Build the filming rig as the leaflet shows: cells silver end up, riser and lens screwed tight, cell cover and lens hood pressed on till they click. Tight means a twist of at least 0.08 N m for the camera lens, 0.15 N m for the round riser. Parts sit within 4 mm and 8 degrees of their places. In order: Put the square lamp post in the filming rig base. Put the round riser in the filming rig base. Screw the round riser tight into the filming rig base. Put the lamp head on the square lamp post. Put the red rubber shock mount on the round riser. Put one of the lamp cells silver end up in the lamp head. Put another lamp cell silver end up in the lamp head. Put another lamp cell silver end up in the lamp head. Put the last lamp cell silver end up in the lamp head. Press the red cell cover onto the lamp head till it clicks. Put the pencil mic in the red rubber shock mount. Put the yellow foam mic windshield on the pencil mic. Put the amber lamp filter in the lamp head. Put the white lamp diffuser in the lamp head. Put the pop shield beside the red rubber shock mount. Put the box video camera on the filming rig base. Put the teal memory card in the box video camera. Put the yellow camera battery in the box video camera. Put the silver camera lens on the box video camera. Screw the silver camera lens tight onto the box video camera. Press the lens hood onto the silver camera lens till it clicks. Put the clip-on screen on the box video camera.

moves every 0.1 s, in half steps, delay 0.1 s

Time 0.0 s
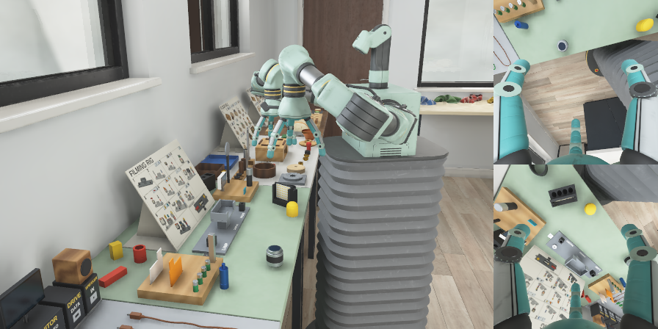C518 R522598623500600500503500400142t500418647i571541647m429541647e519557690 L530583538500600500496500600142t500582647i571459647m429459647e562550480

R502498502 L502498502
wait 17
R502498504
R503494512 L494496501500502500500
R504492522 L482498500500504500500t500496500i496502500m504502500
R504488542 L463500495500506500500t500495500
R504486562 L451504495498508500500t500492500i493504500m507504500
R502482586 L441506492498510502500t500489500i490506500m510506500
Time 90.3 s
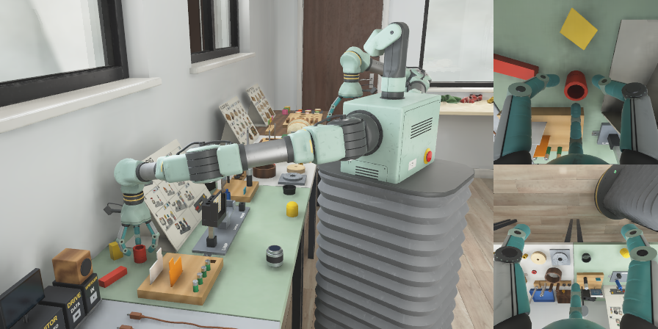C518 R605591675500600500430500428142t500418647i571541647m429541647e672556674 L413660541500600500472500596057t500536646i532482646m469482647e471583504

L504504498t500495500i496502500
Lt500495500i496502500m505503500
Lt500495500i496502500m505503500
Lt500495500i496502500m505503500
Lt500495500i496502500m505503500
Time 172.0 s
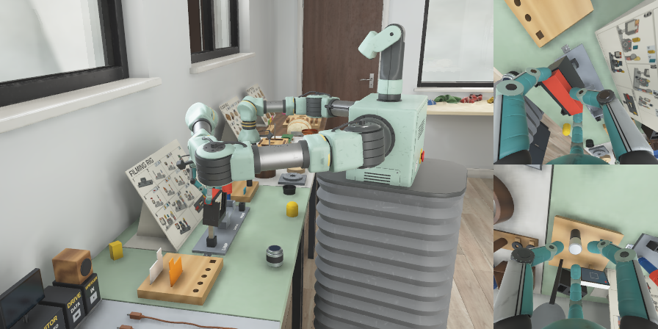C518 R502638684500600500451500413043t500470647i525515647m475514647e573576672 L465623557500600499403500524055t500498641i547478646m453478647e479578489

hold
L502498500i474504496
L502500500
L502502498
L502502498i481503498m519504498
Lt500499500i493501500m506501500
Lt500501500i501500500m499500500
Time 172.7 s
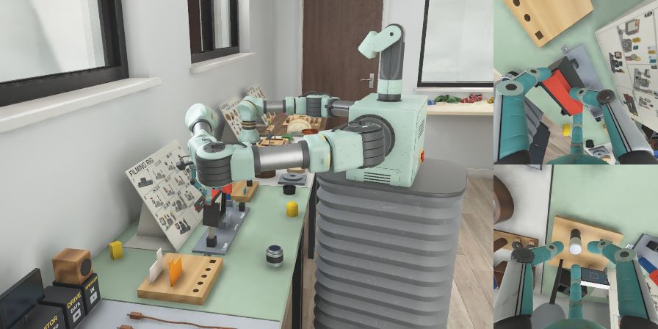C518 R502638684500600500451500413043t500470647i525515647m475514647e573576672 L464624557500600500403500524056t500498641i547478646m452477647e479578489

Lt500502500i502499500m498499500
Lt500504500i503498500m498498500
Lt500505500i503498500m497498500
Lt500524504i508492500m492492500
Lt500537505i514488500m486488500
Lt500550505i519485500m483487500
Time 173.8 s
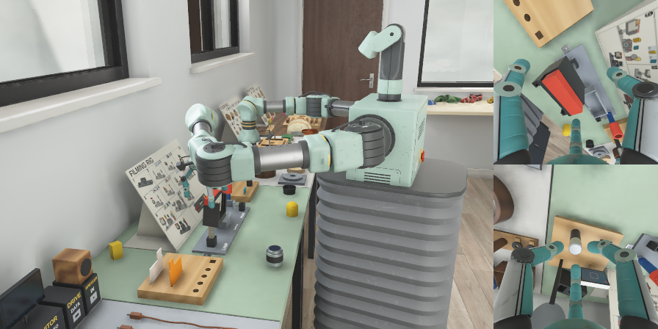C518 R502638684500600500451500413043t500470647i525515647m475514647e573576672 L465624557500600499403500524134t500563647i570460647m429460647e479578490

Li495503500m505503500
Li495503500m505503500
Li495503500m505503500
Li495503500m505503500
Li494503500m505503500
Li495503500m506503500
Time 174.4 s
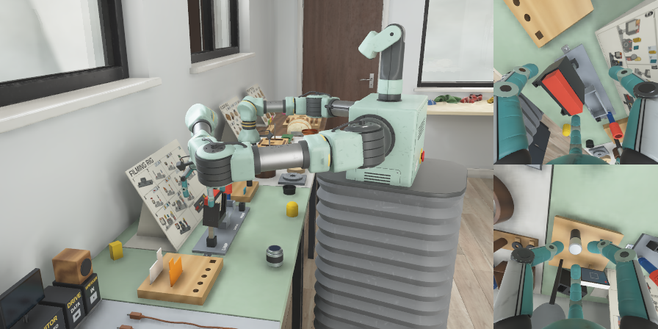C518 R502638684500600500451500413043t500470647i525515647m475514647e573576672 L465624557500600499403500524118t500563647i559466647m440466647e479578490

hold
hold
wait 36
R500506498 L502486500
R496518498 L502474498
R496536496 L502462496
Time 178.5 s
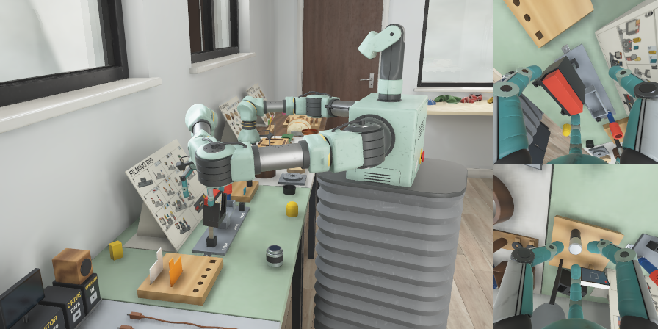C518 R502639684500600500451500413043t500470647i525515647m475514647e572577672 L465623557500600499403500524112t500563647i556468647m444468647e479577490

R500546498e485518487 L499458490i497502500m502501500e498480502
R502544498e485530487 L494462474t500492500i491505500m509505500e499482488
R502532498t500504500i496498500m504498500e489526489 L488468457t500491500i490506500e503484472
R504520496t500505500i495497500m505497500 L482482437t500491500i490506500m509505500
R504506498t500505500 L477488424t500494500i490506500m509505500
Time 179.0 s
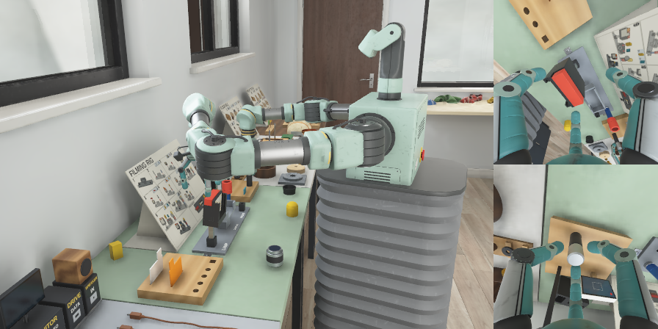C518 R501648684500600500451499413042t500471647i525514647m475514647e571582670 L463615553500600499403500524098t500557647i549472647m451471647e479573487

Rt500505500i495497500m505497500 L472496412t500495500i490506500m509506500
Rt500505500i495497500m505497500 L471502404t500495500i490506500m510506500
Rt500505500i495497500m505497500 L468512399500502502500t500493500i490506500m510506500
Rt500505500i495497500m505497500 L466520393t500489500i489506500m511506500
Rt500501500i497499500m505497500 L463532387t500488500i489506500m511506500
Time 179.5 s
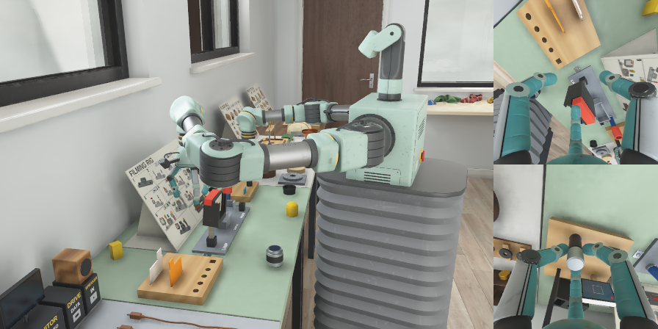C518 R501649683500600500451500413024t500480647i517510647m483510647e571583670 L456616530500600500403500524066t500546647i533481647m466480647e485572465

Rt500503499i495497498m504498498 L461544381t500488500i489506500m512507500
R502490498t500510495i488493493m512493493 L463560387t500487499i490506499m512507499
R502482498t500513494i484491491m515492491 L468572397t500487499i495503499m506504499
R502468500m514492492 L477576422t500488500i496502500m505503500
R504460502 L485570445t500498499i494503498m506503498
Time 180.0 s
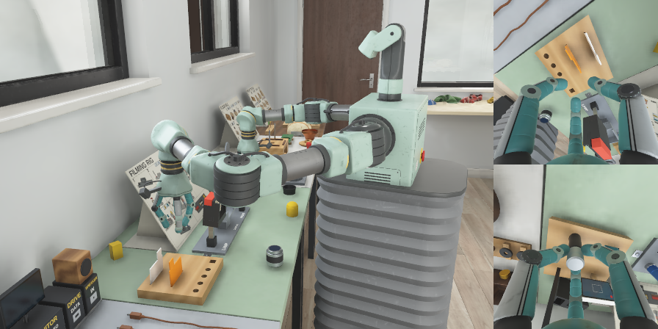C518 R501647683500600500451500413020t500481646i516509647m486508646e571581671 L447629504500600500403500524031t500526646i519489646m480489647e494578449

R504462500i484490491m514491492 L493554471t500499500i498501500m502501500
R504470500t500514493i483489489m516490490 L499536486t500497499i496502498m504502498
R504482500t500515493i481488488m518489489 L502516496t500489497i491506495m510506495
Rt500516492i480488488m519489488 Lt500499500i501500500m499500500
Lt500498499i496503499m504502498
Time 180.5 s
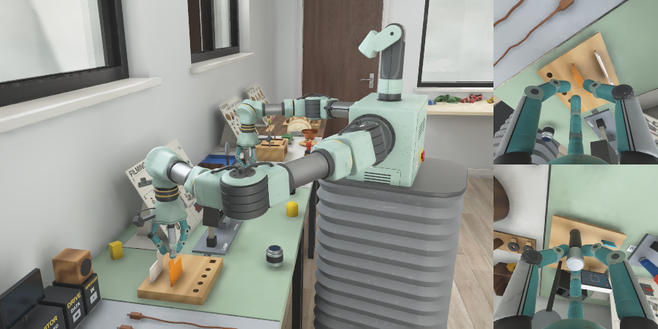C518 R501641683500600500451500413020t500481646i515509646m486508646e571578671 L445640498500600500403500524013t500517644i511493643m489494644e495581448

Lt500503502i506496503m494496503
hold
Li505497502
hold
R504496502 L502496502
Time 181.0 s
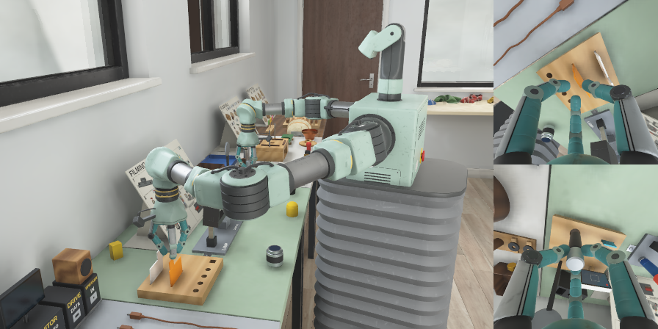C518 R501641683500600500451500413019t500481646i515509646m486508646e572578671 L445640498500600500403500524023t500520646i517490646m484490646e495581447

Lm499500500
hold
R504498500 L504496502
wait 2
R502488496
R501478490i481487488
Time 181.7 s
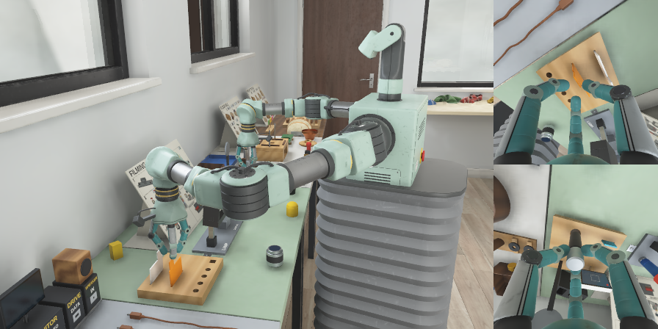C518 R501641684500600500451500413019t500481646i515509646m486508646e572578671 L445640499500600500403500524024t500520646i517490646m483490646e495581448

R496458480
R491442467
R481424448
R473416428
R465416411
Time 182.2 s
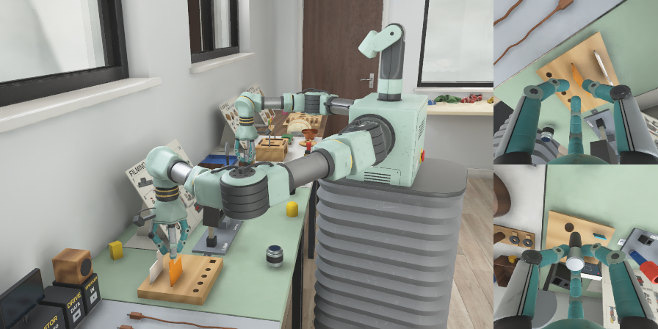C518 R498629676499600500451500413019t500481646i515509646m486508646e569570670 L445640499500600500403500524024t500520646i517490646m483490646e495581448

R460424399500500498500 L502498500
R457438390
R455450386
R455464384
R455474384
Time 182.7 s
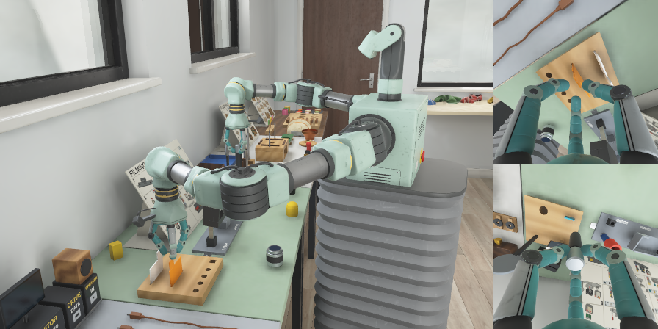C518 R488614651500600500451500413019t500481646i515509646m486508646e557561659 L445640499500600500403500524024t500520646i517490646m483490646e495581448

R460490393
R465504409
R476518438500498500500
R486524463
R498520484
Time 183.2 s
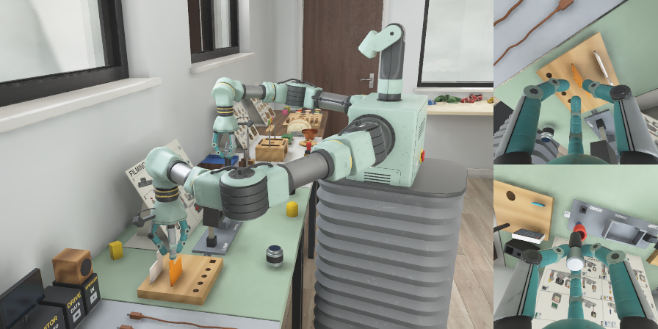C518 R479614629501600501452501412019t500481646i516508646m486508646e547562647 L445640498500600500403500524024t500520646i517490646m483490646e495581448

R504512496
R504504500
R504502500
R504502500
R504502500
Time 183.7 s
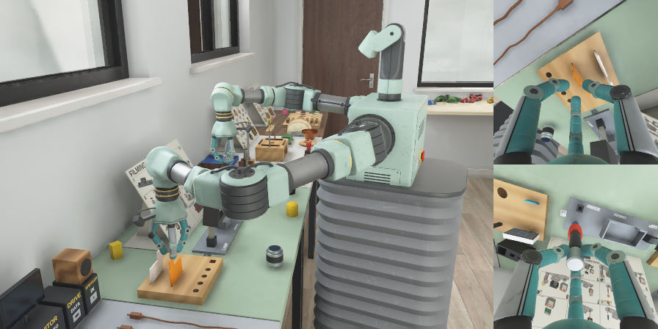C518 R479617628501600500452501412019t500481646i516508646m486508646e547564647 L445640499500600500403500525024t500520646i517490646m483490646e495581448

hold
hold
R504498502
Ri481487488m518489489
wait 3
R504500502
R502500502
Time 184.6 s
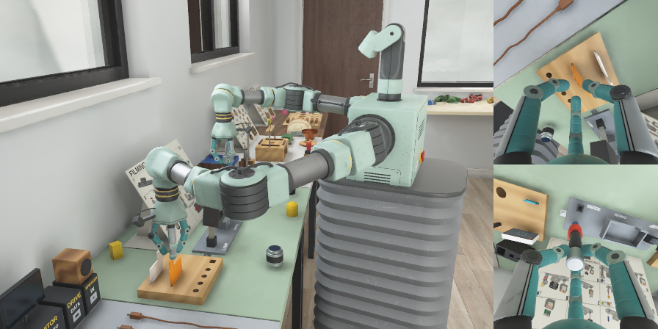C518 R479618628501600500452501412019t500481646i516508646m486508646e547565647 L445640499500600500403500524024t500520646i517490646m483490646e495581448

R502502502
hold
R504502500
R504502502
R504504502
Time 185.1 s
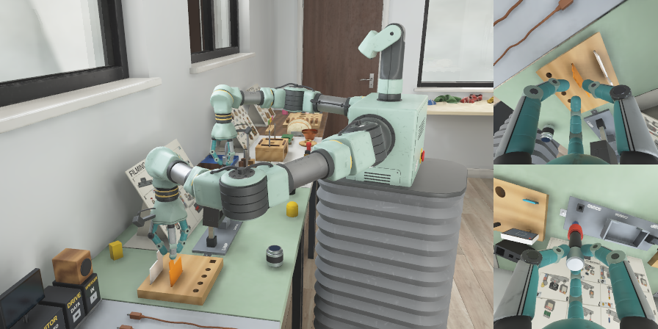C518 R478619628501600500452501412019t500481646i516508646m486508646e547565647 L445640499500600500403500524024t500520646i517490646m483490646e495581448

R504504502
R506504499
R506502499
R504500500m517488489
hold
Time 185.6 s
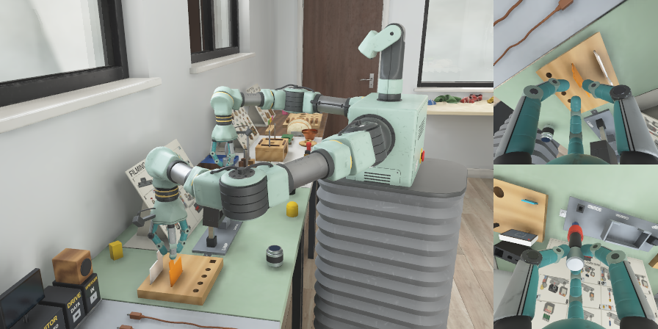C518 R479621629501600500452501412019t500481646i516508646m486508646e547566647 L445640499500600500403500524024t500520646i517490646m483490646e495581448

R504498500
hold
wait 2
R504504502
R504512500
R504518500
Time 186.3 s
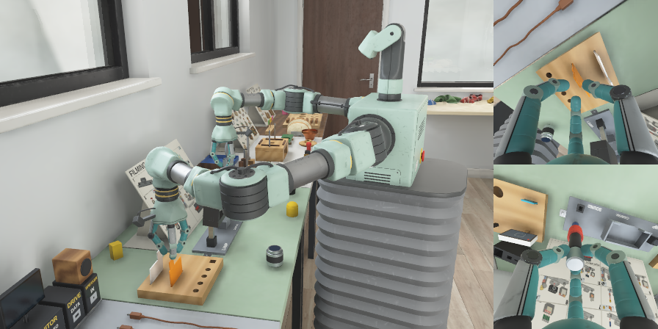C518 R479622628501600500452501412019t500481646i515508646m486508646e547567647 L445640499500600500403500524024t500520646i517490646m483490646e495581448

R504520500
R504516500
R504510500t500513494i486489491m513491492
R504502500t500504499i495496498m505497498
Rt500499500i501500500m499500500
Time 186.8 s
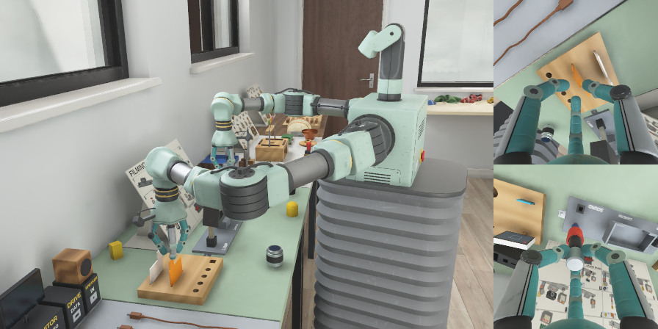C518 R478626628500600500452501412021t500480647i516509647m485508646e547569647 L445640499500600500403500524024t500520646i517490646m483490646e495581448

Rt500498500i502501500m498501500
Rt500497500i502502500m497502500
Rt500496500i503502500m497502500
Rt500494500i506504500m493504500
Rt500497500i505503500
hold
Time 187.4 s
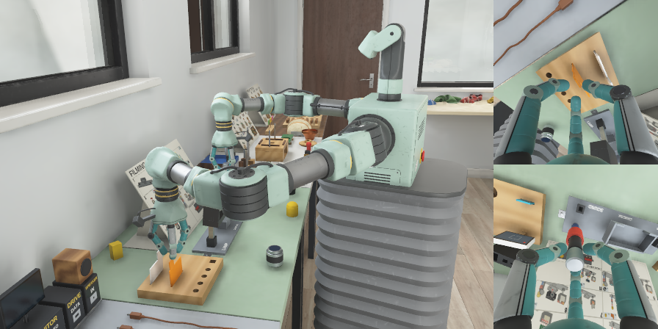C518 R478626628501600500452501412034t500474647i521512647m479511646e547570647 L445640499500600500403500524024t500520646i517490646m483490646e495581448

hold
hold
hold
R504488502
R504476502t500499500
R504458500
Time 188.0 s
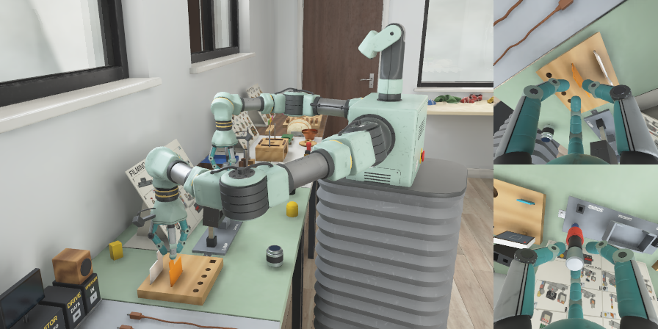C518 R478624628500600500452501412038t500473647i523513647m477513646e547568647 L445640499500600500403500524024t500520646i517490646m483490646e495581448

R506446499
R512446497
R522454496
R545468492e521496526
R571478487m500501500e539504547
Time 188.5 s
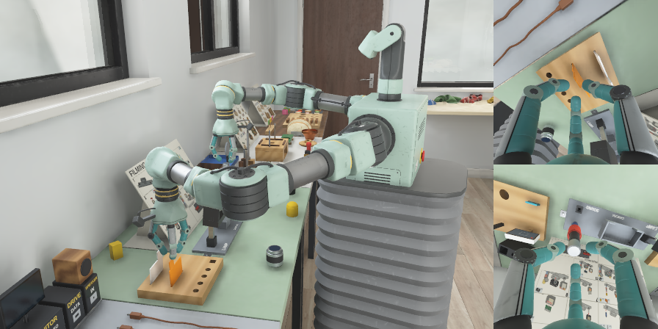C518 R482614627500600501452501412038t500473647i523513647m476513646e549562650 L445640499500600500403500524024t500520646i517490646m483490646e495581448

R601494482
R619508479t500496500i503502500m497502500
R628524474498500500500i504503500m496502500
R628534474i503502500
R624550474t500496500i505503500m495503500
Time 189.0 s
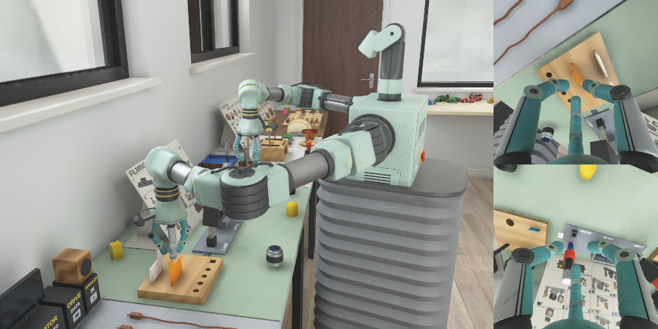C518 R508617623499600500452500412046t500469647i527515647m473515647e563568665 L445640499500600500403500524024t500520646i517490646m483490646e495581448

R618560475i503502500m497502500
R610576476t500494500i506503500m495503500
R600586478t500497500i503502500m497502500
R587596482t500495500i504502500m496502500
R571598485
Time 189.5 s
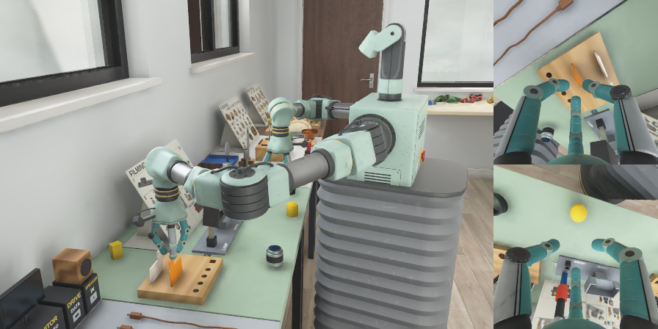C518 R532635618499600500452500412059t500463647i532519647m468519647e575583673 L445640499500600500403500524024t500520646i517490646m483490646e495581448

R549592489m498501500
R534578495500502500500
R518556498
R512536499
R506516499
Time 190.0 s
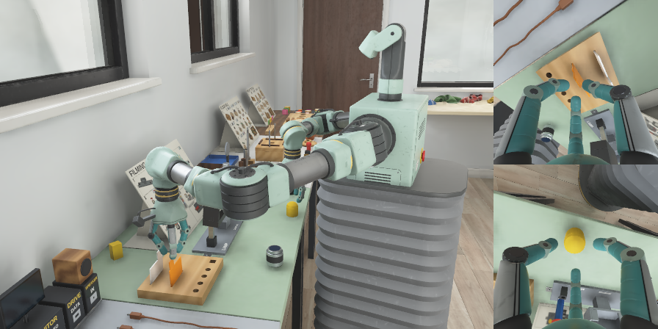C518 R540652616500600500451500413063t500460647i534519647m466520647e581595673 L445640499500600500403500524024t500520646i517490646m483490646e495581448

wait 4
R502498502
R500498502
hold
hold
hold
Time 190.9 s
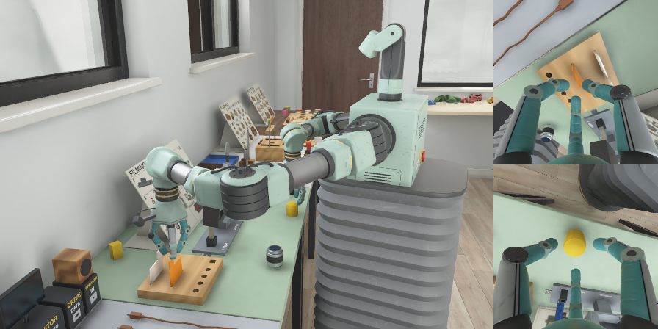C518 R540653616500600500451500413063t500460647i534519647m466520647e581596673 L445640499500600500403500524024t500520646i517490646m483490646e495581448

R502504502
R502514502
R502528502
R502536502
R502534500
R504524500t500505500i496498500m504498500
